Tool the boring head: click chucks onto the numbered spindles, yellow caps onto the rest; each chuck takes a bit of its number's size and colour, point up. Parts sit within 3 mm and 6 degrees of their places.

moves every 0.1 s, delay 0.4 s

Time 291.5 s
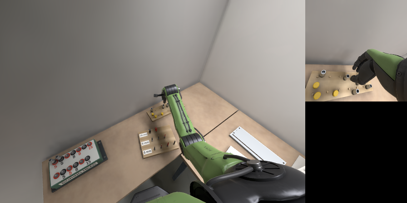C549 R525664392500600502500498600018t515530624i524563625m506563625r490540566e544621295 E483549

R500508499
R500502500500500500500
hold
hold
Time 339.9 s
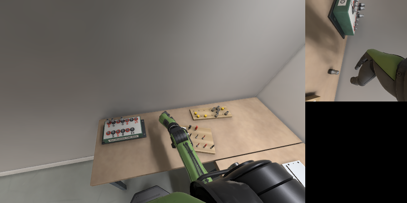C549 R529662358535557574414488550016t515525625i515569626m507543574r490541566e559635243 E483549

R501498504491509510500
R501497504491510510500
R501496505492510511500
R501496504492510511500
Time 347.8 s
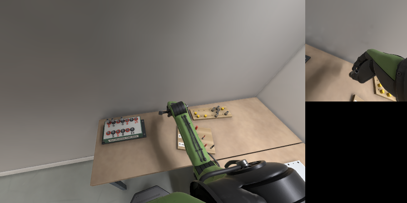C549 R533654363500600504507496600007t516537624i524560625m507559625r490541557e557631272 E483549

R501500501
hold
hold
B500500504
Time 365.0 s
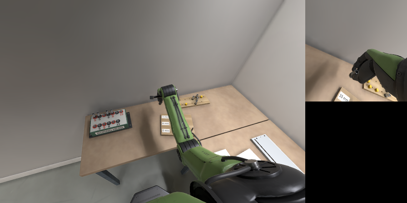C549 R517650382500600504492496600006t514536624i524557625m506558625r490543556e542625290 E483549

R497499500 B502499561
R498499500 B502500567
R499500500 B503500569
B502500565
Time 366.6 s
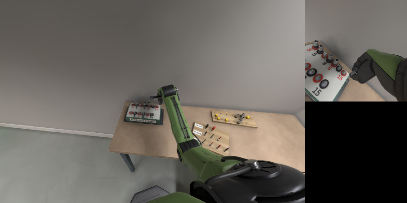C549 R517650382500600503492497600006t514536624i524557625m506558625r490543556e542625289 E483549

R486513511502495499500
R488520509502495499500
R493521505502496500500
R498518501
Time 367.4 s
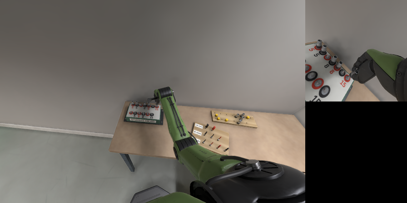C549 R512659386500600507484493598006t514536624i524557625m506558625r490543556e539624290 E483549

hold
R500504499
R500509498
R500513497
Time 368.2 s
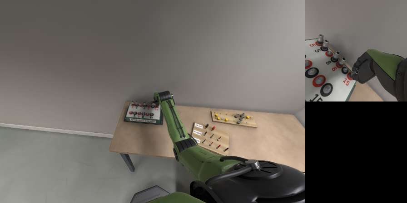C549 R512664387500600508484492598006t514536624i523557625m505558624r490543556e539625290 E483549

R502525496496500499500
hold
hold
R502526499t504521492i498488496m500488496
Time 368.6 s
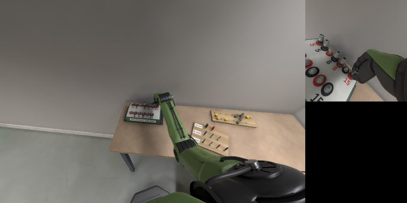C549 R512665388500599511483489598005t514538623i524558625m505559624r490543556e539625290 E483549

R501528502t505526488i497485494m500486494
hold
R502529501t505528487m500487493
hold
hold
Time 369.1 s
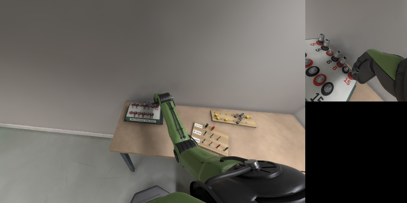C549 R512665389500599511483489598005t514537623i524556625m505557624r490543556e538625292 E483549

R501520503
R501510506
R500501508497501500500
R499494510
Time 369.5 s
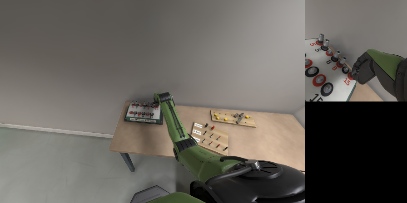C549 R512665389500599510483490598005t514537623i524556624m506557624r490543556e538625292 E483549

R499493509
R499493508501500500500
Ri498490496m500490495
hold
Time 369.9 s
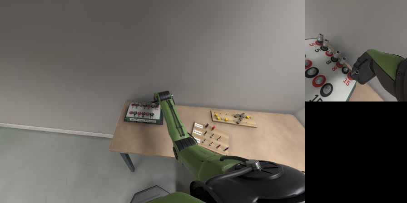C549 R512664388500600506484494599006t514534624i523555624m506555624r490543556e538624292 E483549

Rt503524491i498492497m499492496
Rt500509498i499497499m499497499
Rt499499500i500501500m499501500
Rt500499500i500503500m500504500
Rt500500499i500505500m500506500
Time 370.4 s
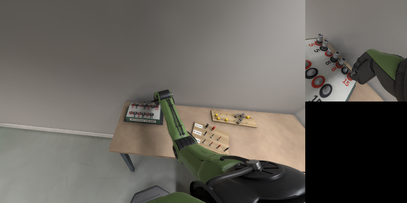C549 R512664388501600505484495599006t515534624i524554624m507555624r490543556e538623292 E483549

Rt500501498i500505500m500505500
Rt500503498i500503500
hold
R500498501t500505499
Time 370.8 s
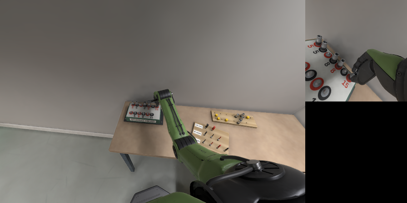C549 R512663388500600506484494599016t514526625i523556624m506557624r490543556e538623292 E483549

R500493501t500506499
R499486501
R494479500499499500500t500507498
R487476499498498500500t500508498
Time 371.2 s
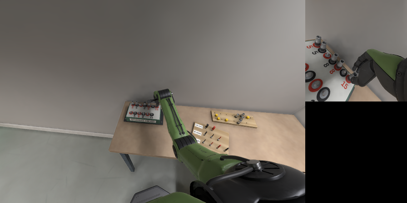C549 R512662389500600507484494599020t514525624i523559624m506560624r490543556e538623292 E483549

R482485498497497500500t500502500i500502501m500501501r500499503
R482495497497496500500t501499501i500503501m501502501r500498506
R489499498t501498502m501503501r500497507
R496500499i501502500r500498506
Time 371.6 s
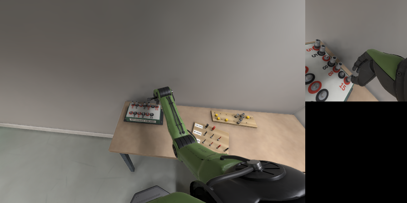C549 R510656389500600506483494598014t514530623i523559624m506560624r490543556e536621294 E483549

Rr500499504
hold
B499500499
Rr500500501 B495500490
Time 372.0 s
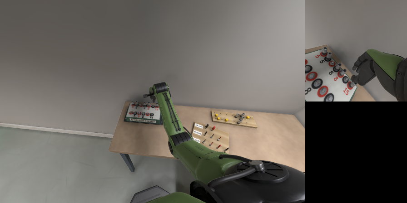C549 R504653388500600503479497598017t515530624i523562625m506563625r490540563e533620295 E483549

B486500473
B476501454
R503498497 B469502440
B466502434
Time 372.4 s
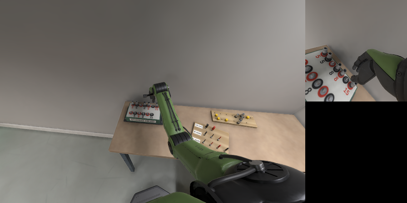C549 R504653388500600503479497598018t515530625i524563625m507563625r490540565e533620294 E483549

R501499498 B467502436
B471502443
R498501501 B478501455
B487501474
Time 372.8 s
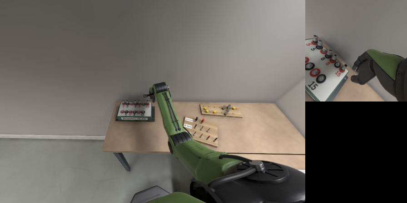C549 R504653388500600503479497598018t515530625i524563625m507563625r490540566e532620295 E483549

R498501502 B497501489
R497502502500500500500 B509501489
B521500476
R500502503 B533500460
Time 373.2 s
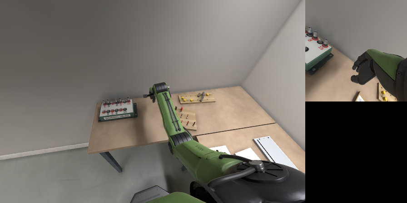C549 R504653388499600503479497598018t515530625i524563625m507563625r490540566e533620296 E483549

R502501503 B542499448
R502501502 B549498437
B555497428
B558497426
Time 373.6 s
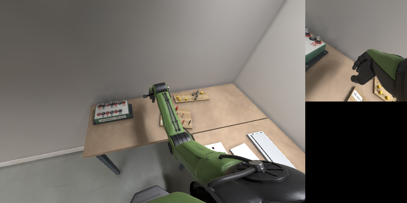C549 R504653388499600504479496598018t515530625i524563625m507563625r490540566e534621297 E483549

B558496425
B556496427
B552497433
B545497444
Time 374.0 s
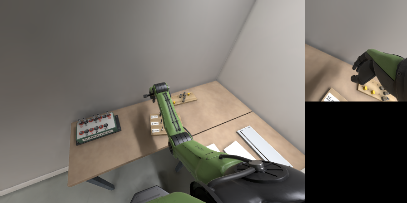C549 R505653388500600503479497598018t515530625i524563625m507563625r490540566e535620297 E483549

B536498453
B526499467
R500498498 B514499483
hold
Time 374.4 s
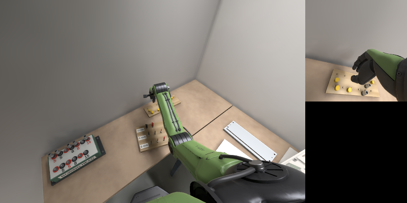C549 R505653388500600503479497598018t515530625i524563625m507563625r490540566e533620294 E483549

R499498498
hold
R500500500
hold
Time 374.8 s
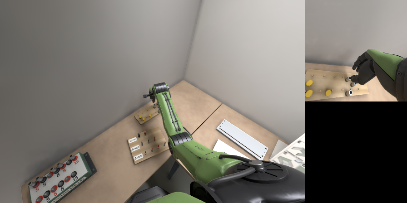C549 R504653388499600503479497598018t515530625i524563625m507563625r490540566e533620294 E483549

hold
hold
hold
R502506503500501500500 B500500500
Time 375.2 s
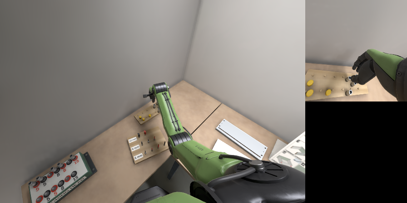C549 R504653388499600503479497598018t515530625i524563625m507563625r490540566e533620295 E483549

R504514507
R507526511500502500500
R508536512500502500500
R505538508
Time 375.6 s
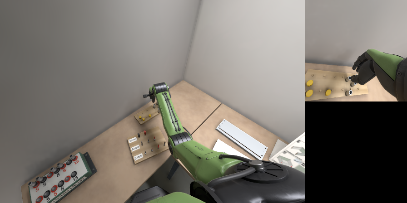C549 R505654389499600503480497598018t515530625i524563625m507563625r490540566e533620295 E483549

R502534503
R501525500
R501516499
R500508500
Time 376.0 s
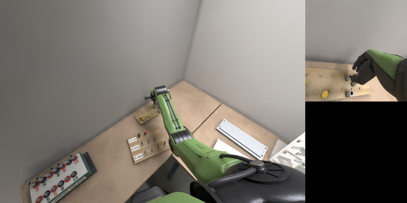C549 R507666392500600503482497598018t515530625i524563625m507563625r490540566e534619297 E483549

hold
hold
hold
Rt500506500i500496501m500496501
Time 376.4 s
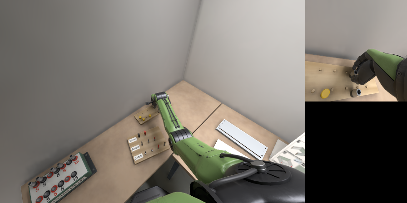C549 R507676393500600503482497598018t515530625i524563625m507563625r490540566e533618298 E483549

hold
Rt500506500i500495500m500495500
Rt500506499i500493499m500494499
Rt500501499i500495499m500499499
Rt500508497i499496498m499496498r500500499
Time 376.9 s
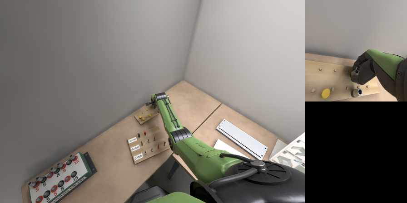C549 R507676393499600503482497598014t515532625i524561626m507562626r490540566e533618298 E483549

Rt501515495i498495498m499494497r500500497
Rt502520493i498493497m499492496
R500497500t502518494r500500497
R500491500m500491496r500500497
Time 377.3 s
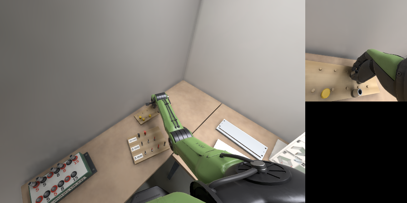C549 R507676393499600503482497598009t515534625i525557626m507559626r490540566e533618298 E483549

R500482500t501515495i498491497
R500472500500501500500r500500497
R499463498
R496458496500499500500t501516494r500501497
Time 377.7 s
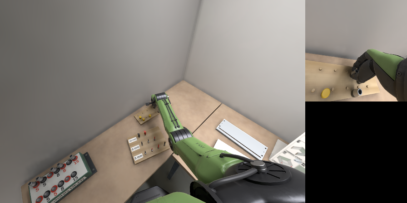C549 R507675393500600503482497598006t515537624i524557625m506559625r490540562e534618297 E483549

R489461492500497500500
R480470486500494500500
R477482484500493500500r500501498
R480492487500494500500
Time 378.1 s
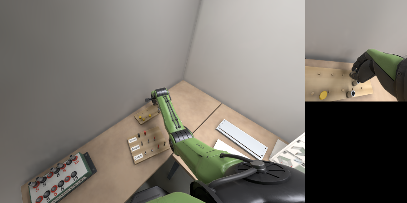C549 R507662392499600503482497598006t515537624i525557625m506559626r490540559e534619297 E483549

R488497492500496500500
R495500497r499502499
hold
hold
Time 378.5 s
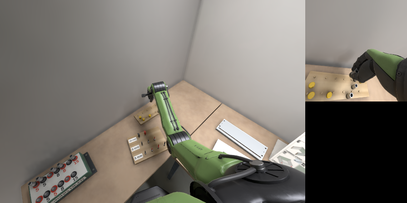C549 R500651387499600504474496597006t515537624i525557625m506559626r490541557e530620294 E483549

hold
B497500503
B489500514
R500499499 B478499528
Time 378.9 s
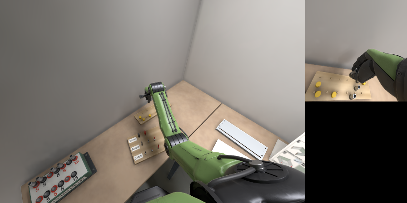C549 R497650385499600503472496596006t515537624i525557625m506559626r489544555e529620294 E483549

R499498497 B466499543
B456498553
R500497497 B449497563
R500498499500500500500 B444497570
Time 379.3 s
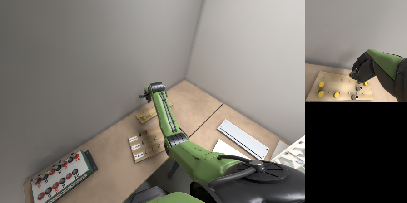C549 R497651385499600503472497596006t515537624i525557625m506559626r489544555e529620292 E483549

B442496571
R500500500 B443496571
B446497568
B451497559
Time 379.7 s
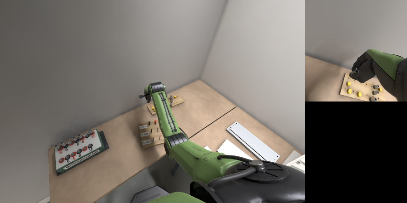C549 R497650385499600503472497596006t515537624i525557625m506559626r489544555e529620294 E483549

R501501501 B459498551
B469499539
B481499524
R500502502 B492499512
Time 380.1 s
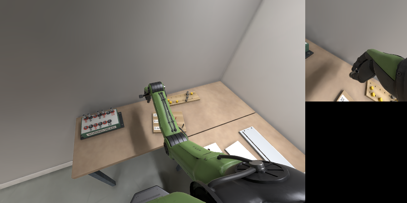C549 R497650386499600503472497596006t515537624i525557625m506559626r489544555e530620296 E483549

R501501502 B500499510
B504500521
R499500501 B507500539
R497500500 B508500553
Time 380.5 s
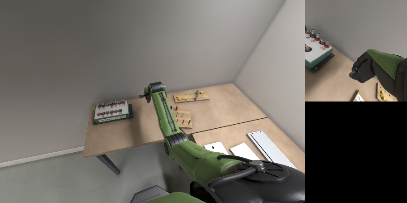C549 R497650386499600503472496596006t515537624i525557625m506559626r489544555e529620295 E483549

R497500500 B509500563
B511500570
B512500573
R500500500 B511500573
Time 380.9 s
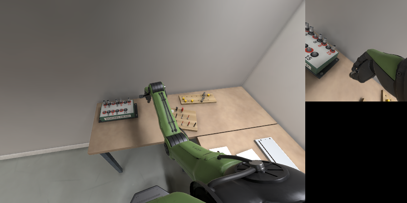C549 R497650385499600503472497596006t515537624i525557625m506559626r489544555e528620294 E483549

Rt500515495 B510500570
B510500562
B508500552
B506500538
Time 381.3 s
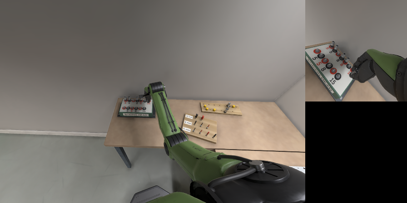C549 R497650385499600503472497596006t515537624i525557625m506559626r489544555e529620294 E483549

R501500500 B504500522
R502499499
R502499499
hold
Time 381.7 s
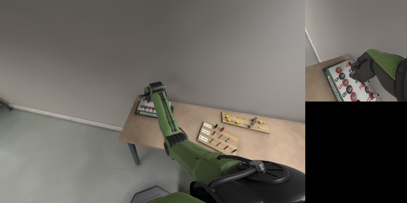C549 R497650385499600503472497596006t515537624i525557625m506559626r489544555e529620294 E483549

hold
hold
hold
hold
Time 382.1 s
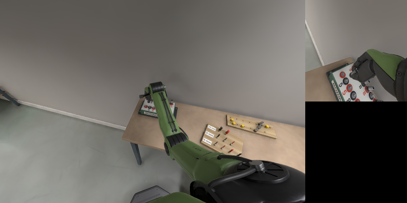C549 R497650385499600503472497596006t515537624i524557625m506559626r489544555e529620294 E483549

R502504499501500500500
R504510498
R503518498502500500500
R501522499
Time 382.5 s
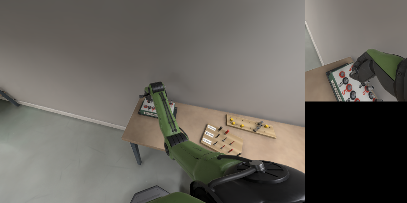C549 R497650385499600503472497596006t515537624i524557625m506559626r489544555e529620294 E483549

R500520499501500500500
R500515499501500500500
R500511500
R500508500
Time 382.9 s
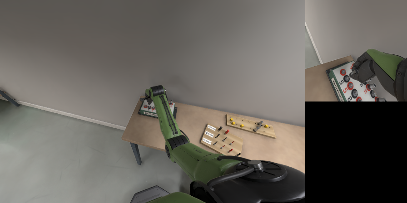C549 R498658385499600505472495596006t515537624i524557625m506559626r489544555e530622291 E483549

R500505500
hold
hold
R500504499t502516494m500490495
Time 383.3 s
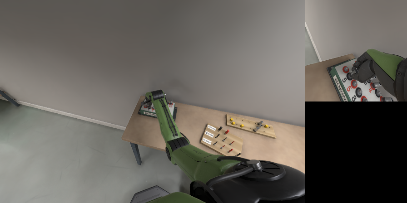C549 R498663385499600506472494596006t515537624i524557625m506559626r489544555e531623290 E483549

R500509498
R501514497
R501519496
R501523496
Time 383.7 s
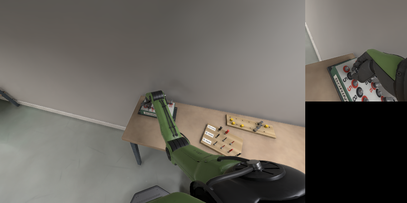C549 R498663385499600507472493596006t515537624i524557625m506559625r489544555e531623290 E483549

R502526495m499491496
R502527495
hold
hold
